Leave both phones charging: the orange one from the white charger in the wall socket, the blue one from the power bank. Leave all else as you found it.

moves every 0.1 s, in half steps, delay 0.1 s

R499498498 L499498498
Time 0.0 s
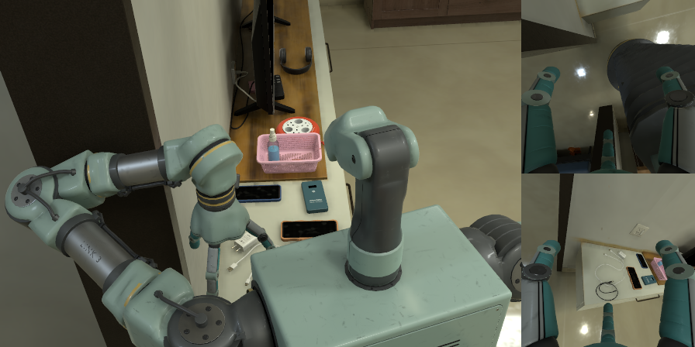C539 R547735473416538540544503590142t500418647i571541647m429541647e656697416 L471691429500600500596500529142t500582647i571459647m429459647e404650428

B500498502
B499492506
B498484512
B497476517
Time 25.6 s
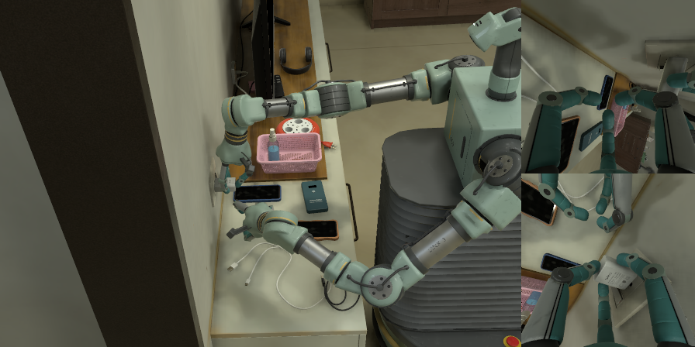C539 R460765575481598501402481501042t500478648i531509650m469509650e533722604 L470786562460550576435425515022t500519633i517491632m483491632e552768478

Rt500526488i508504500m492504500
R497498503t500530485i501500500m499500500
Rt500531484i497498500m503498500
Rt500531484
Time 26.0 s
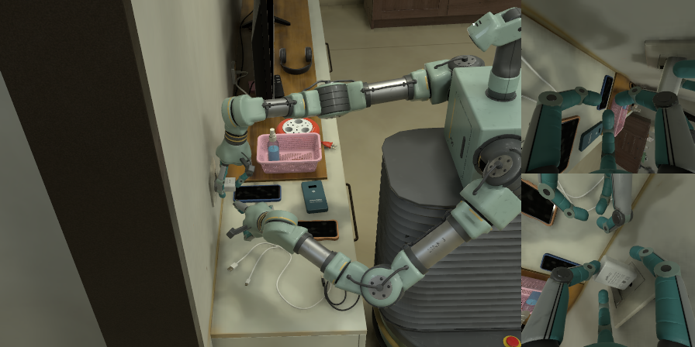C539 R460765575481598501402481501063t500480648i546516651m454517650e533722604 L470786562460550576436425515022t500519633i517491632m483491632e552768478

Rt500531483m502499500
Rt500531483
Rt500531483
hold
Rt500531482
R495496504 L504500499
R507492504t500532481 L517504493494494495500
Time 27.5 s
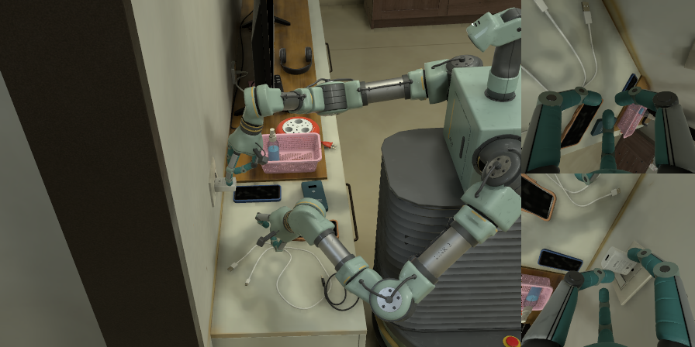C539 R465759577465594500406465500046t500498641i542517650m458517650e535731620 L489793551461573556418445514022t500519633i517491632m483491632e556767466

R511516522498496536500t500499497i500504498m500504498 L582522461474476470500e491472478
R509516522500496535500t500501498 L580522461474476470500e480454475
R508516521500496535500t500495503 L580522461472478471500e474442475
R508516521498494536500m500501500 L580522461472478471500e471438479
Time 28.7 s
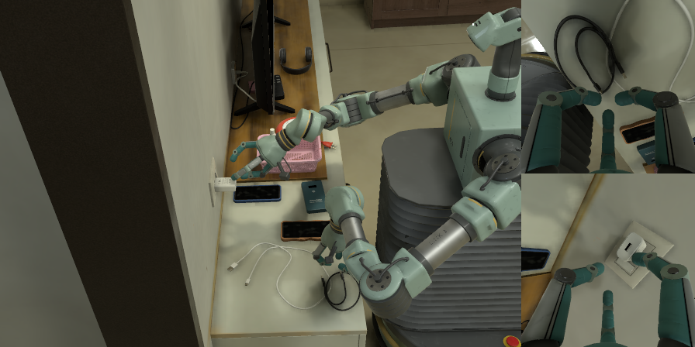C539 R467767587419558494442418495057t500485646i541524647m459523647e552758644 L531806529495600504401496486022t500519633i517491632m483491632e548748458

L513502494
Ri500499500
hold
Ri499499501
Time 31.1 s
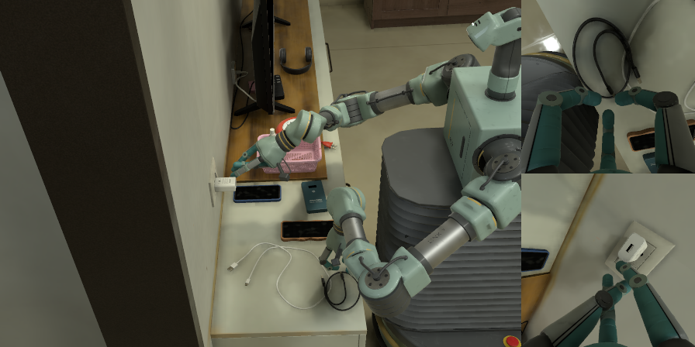C539 R467767587418557494443418495025t500529634i514513654m487506654e552758644 L535807528500600500401500484022t500519633i517491632m483491632e548748459

Ri506501464m491506465
Rt500484507
Rt500492503i502503488m499503487
Rt500494501i503501495m498502495
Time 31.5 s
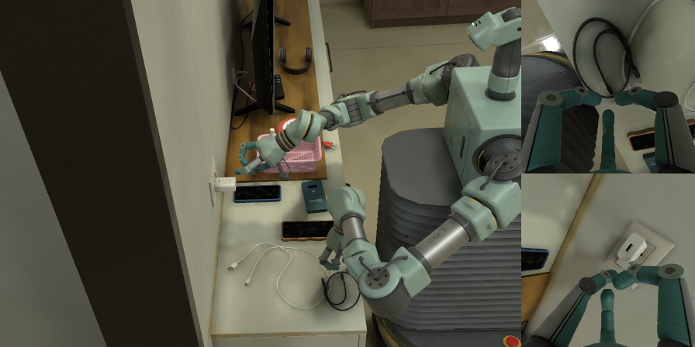C539 R467767587418557494443418495009t500506646i514508613m486508614e552758644 L535807528500600500401500484022t500519633i517491632m483491632e548748459

R502498501i502501497m498501497
R491500498
R469506493
R448508488
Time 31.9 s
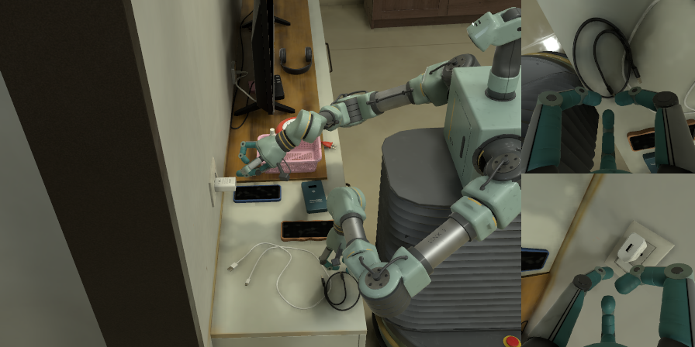C539 R466767587418557494443418495009t500500646i516509608m484509608e552758644 L535807527500600500401500484022t500519633i517491632m483491632e548748459

R438510487
R443508490
R455502495
R470498497
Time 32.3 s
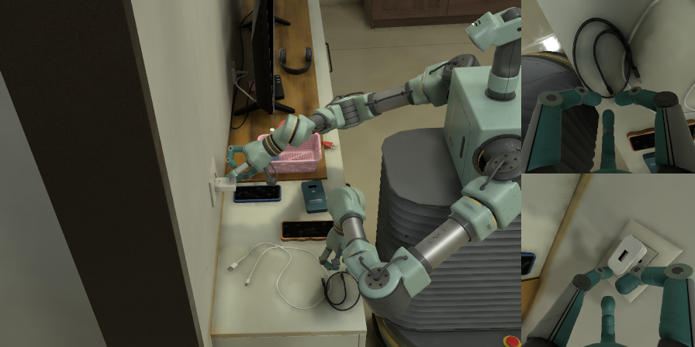C539 R456769585419558494443418495010t500500647i517510608m483510608e549756639 L535807527500600500401500484022t500519633i517491632m483491632e548748459

R483496499
hold
R498498501
R509498502t500502500
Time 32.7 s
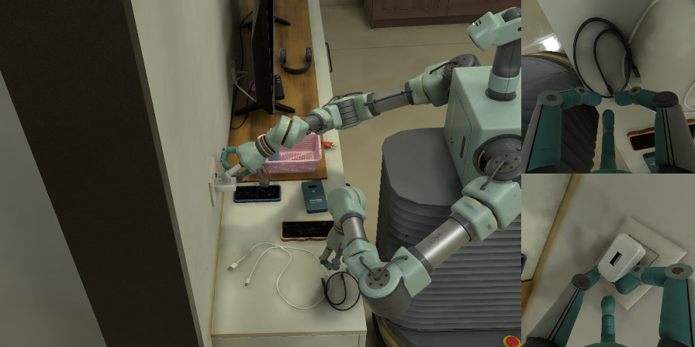C539 R453769584419558494442418495011t500498647i517510608m483510608e547755637 L535807528500600500401500484022t500519633i517491632m483491632e548748459

R527498500t500503499
R553498503
R577496506t500501500
R592498514t500499500
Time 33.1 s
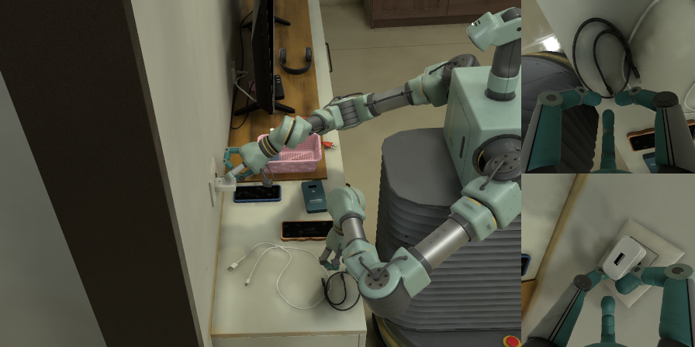C539 R456770584418557494443418495010t500501646i517510608m483510608e549757638 L535807527500600500401500484022t500519633i517491632m483491632e548748459

R600496520e539528547
R593498524e537522547
R577498521
R552498514
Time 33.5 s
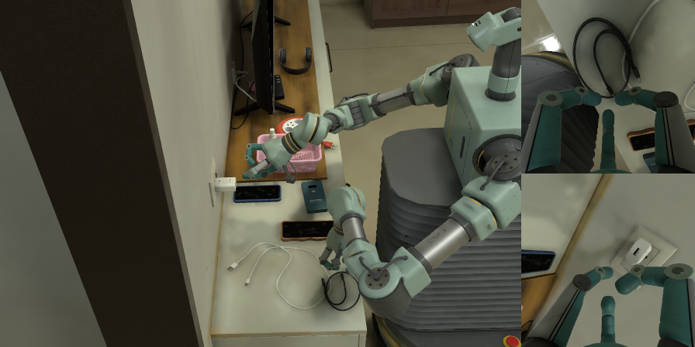C539 R473769587418557494443418495010t500500646i517510608m483510608e555762646 L535807527500600500401500484022t500519633i517491632m483491632e548748459

R527496507
R511498503
hold
hold
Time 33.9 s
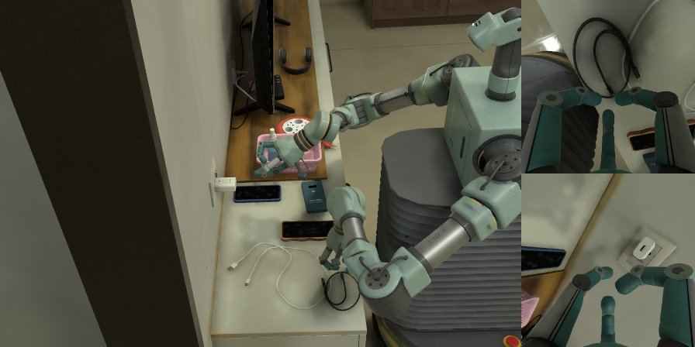C539 R479770589418557494443418495010t500500646i517510608m483510608e558763649 L535807527500600500401500484022t500519633i517491632m483491632e548748459

hold
Rt500497499i491495503m509495503
Rt500482503i495497505m505497505
Ri504502509m495503509
Rt500482502i510505510m490506511
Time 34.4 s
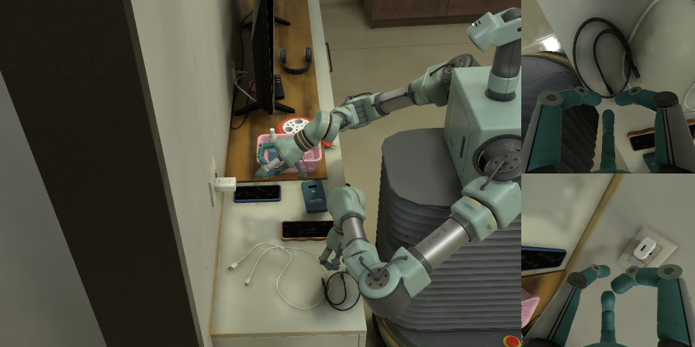C539 R479770589418557494443418495009t500490648i512507612m488507612e558764649 L535807527500600500401500484022t500519633i517491632m483491632e548748459

Rt500483501i510505510m490506510
Rt500483500i507504508m493504508
Rt500483499i505503508m495503508
Rt500483498i504503507m495503507
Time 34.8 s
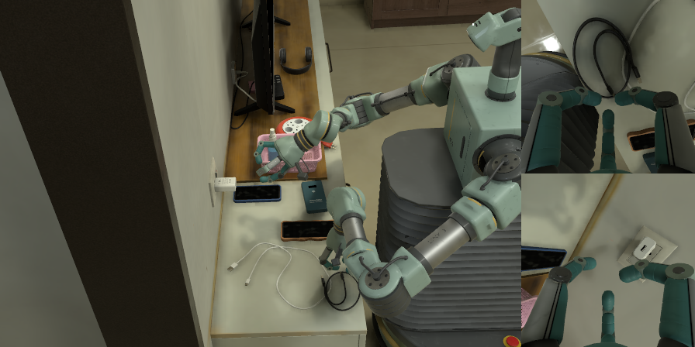C539 R479770589418557494443418495040t500468649i522513624m477513624e558764649 L535807528500600500401500484022t500519633i517491632m483491632e548748459

Rt500483497i504503507m495503507
Rt500486496i505503507m495503506
Rt500492497i505503506m495503506
Rt500498497i506503506m494503506
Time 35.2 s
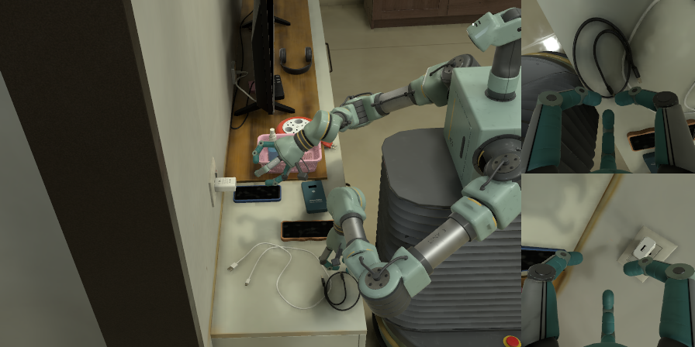C539 R479770589418557494443418495062t500449645i528516633m471517633e558763649 L535807528500600500401500484022t500519633i517491632m483491632e548748459

Rt500501498i506503506m494503506
Rt500499500i506504505m494504505 Li499500500
R501496504506494498500t500496502i507504505m493504505 L502498499500498500500t500497498i496502498m503502498
R500496506513488496500t500492503i507504504m493504504 Lt500499500i499500500m501500500
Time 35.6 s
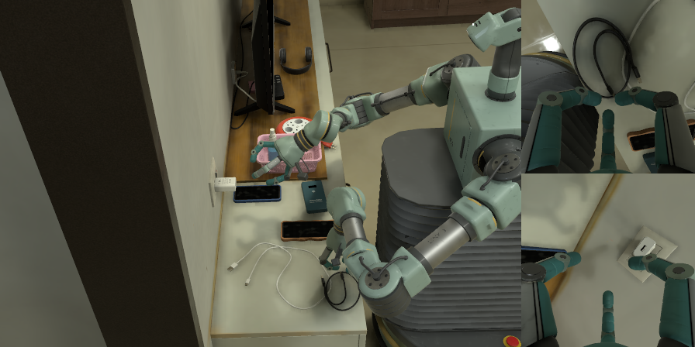C539 R479770589418558494443418495074t500448644i536521640m464521640e558764649 L535807528500600500401500484022t500519633i516491632m483491632e548748459

R497494511523480493500i507504504m493504504 L502498501t500497499i496502498m504502498
R496494514529476491500t500496501i507504503m493504503 L502496501500498500500t500500501i501499501m500499501
R496492516531472491500i507504503m492504503
R496494516533472490500m494503502 L502498501500498500500i502499501
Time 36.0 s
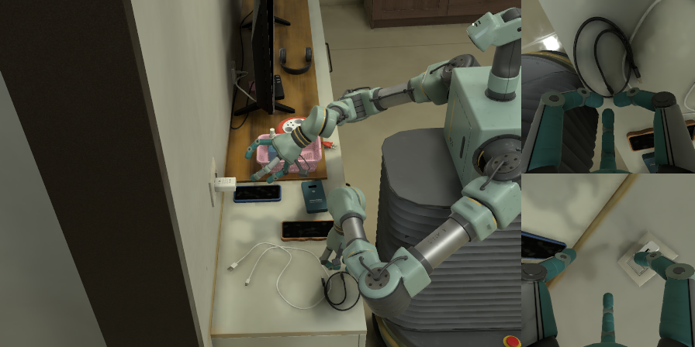C539 R479769591422562493441423477093t500441647i544526645m455526645e557759652 L535807528500600500402500482017t500517632i514492632m486492632e548748459

R496494516532472488500i503502501m496502501 L502498501500498500500
R494494514533472490500 L502498501
R494494516533472490500 L502498501500498500500
R496494514533470490500 L502498501500498500500
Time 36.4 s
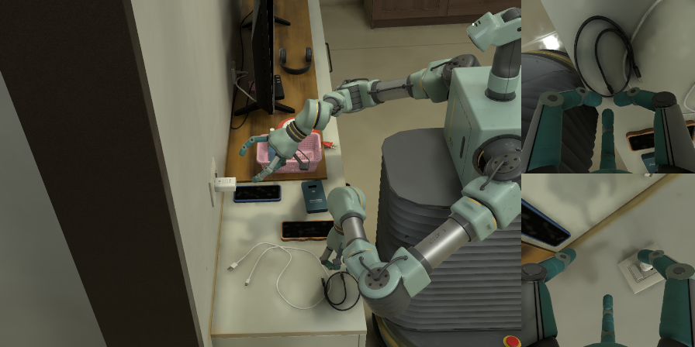C539 R478769594427568492443433452099t500440647i548528647m450529646e555752655 L535807528500600500402500481019t500518633i516491632m485491632e548748459

R496494516532470488500
R496494516532470488500 L502496499500498500500
R496494516530470489500
R496494516528468489500 L502498501500496500500
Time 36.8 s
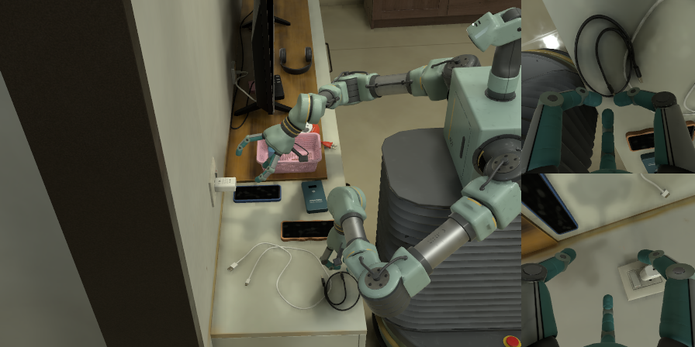C539 R477769597433574494450449430100t500440647i548528647m450529646e553746657 L535807528500600500402500480019t500518633i516491632m485491632e548748459

R496494516528466489500
R496494516526464490500
R494494514526464490500
R494494514524464489500
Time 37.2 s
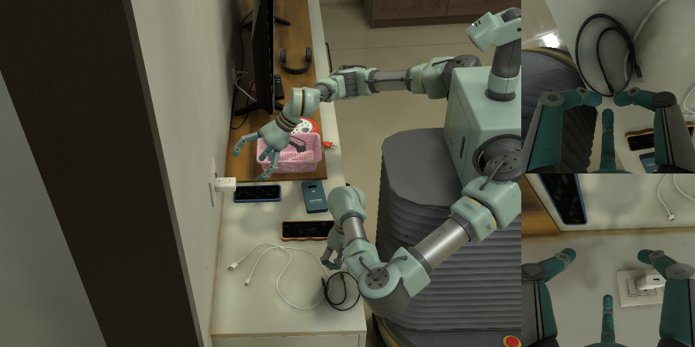C539 R476768599440579493463465414100t500440647i548528647m450529646e551741658 L535807528500600500402500479019t500518633i516491632m485491632e548748459

R494494514526466488500
R496494516526466488500
R496494514526464490500
R496494514524464491500
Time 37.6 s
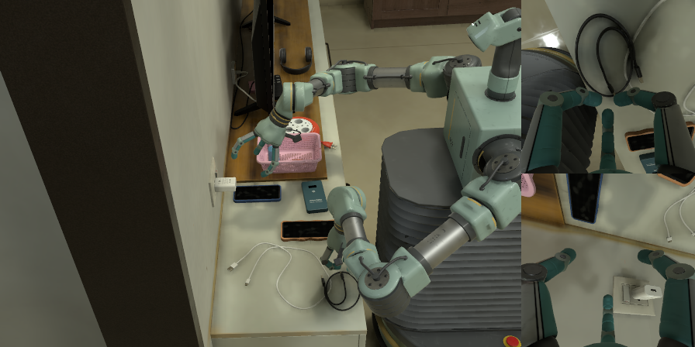C539 R475768602447584494481481404100t500440647i548528647m450529646e550737658 L535807528500600500402500479019t500518633i516491632m485491632e548749459

R496494514524464489500
R496494516522464489500
R496494516522462489500
R494494516520462490500
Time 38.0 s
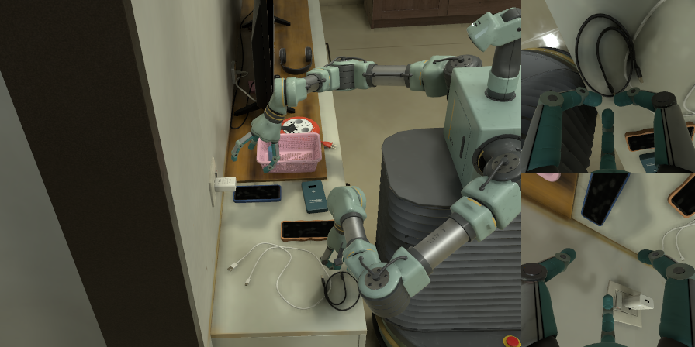C539 R474768605454589495503496400100t500440647i548528647m450529646e548733657 L535807528500600500402500479019t500518633i516491632m485491632e548749459

R496494514517460489500
R496494514517460489500
R496494516516460489500
R494494516516460489500
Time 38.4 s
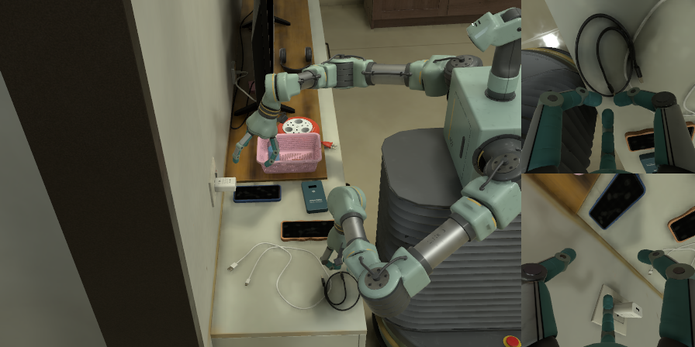C539 R473767608461592495527506404100t500440647i548528647m450529646e547731656 L535807528500600500402500479019t500518633i516491632m485491632e548749459

R494494516516460489500
R496494514517460489500
R496494514517460489500
R496494514516460489500
